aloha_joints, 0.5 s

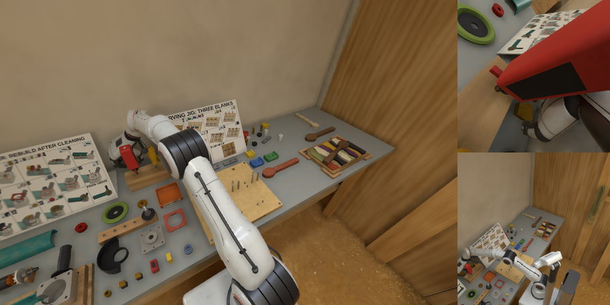R joints -11 48 61 20 57 -113, 815 240 35, 32 -11 -94, 12 99 -8, 34, tips 21 28 176, 22 105 178, 9 61 106, -14 57 94, -30 55 85. Torso joints 469. Base. Camera 17 117 671, 66 -36 -66, -48 -88 0
[-0.195, 0.835, 1.067, 0.346, 1.001, -1.969, 0.25, 0.021, 0.028, 0.176, 0.022, 0.105, 0.178, 0.009, 0.061, 0.106, -0.014, 0.057, 0.094, -0.030, 0.055, 0.085, 0.469, 0.000, 0.000, 0.000]

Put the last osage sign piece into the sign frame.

[-0.195, 0.848, 1.077, 0.367, 0.978, -1.980, 0.25, 0.021, 0.028, 0.176, 0.021, 0.106, 0.178, 0.009, 0.061, 0.106, -0.014, 0.058, 0.093, -0.030, 0.056, 0.084, 0.469, 0.000, 0.000, 0.000]
